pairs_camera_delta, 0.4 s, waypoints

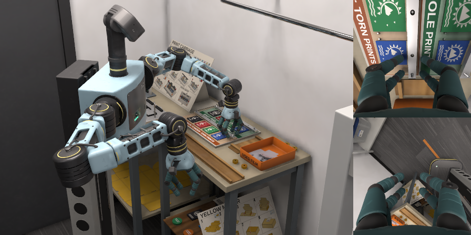R 29 220 1432, 19 90 39, -95 7 29, 30, tips 19 -23 131, 19 23 131, -19 23 131, -19 -23 131. L 244 68 2119, 1 89 45, 86 -24 44, 32, tips 18 24 131, 19 -24 131, -19 -24 131, -19 24 131. Base. Camera 1018, -2 -90 -44

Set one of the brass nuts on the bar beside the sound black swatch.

R: position x=+0 y=+0 z=+0 rotation rx=+0.1 ry=+0.0 rz=+0.0 grip=+1 thumb thumb_x=+0 thumb_y=+0 thumb_z=+0 index index_x=+0 index_y=+1 index_z=+1 middle middle_x=+0 middle_y=+0 middle_z=+0 ring ring_x=+0 ring_y=-1 ring_z=-1 | L: position x=+1 y=-27 z=-51 rotation rx=-0.3 ry=+10.7 rz=+5.3 thumb thumb_x=+0 thumb_y=+0 thumb_z=+0 index index_x=+0 index_y=+0 index_z=+0 middle middle_x=+0 middle_y=+0 middle_z=+0 ring ring_x=+0 ring_y=+0 ring_z=+0 | base forward=+0 left=+0 turn_left=+0.0
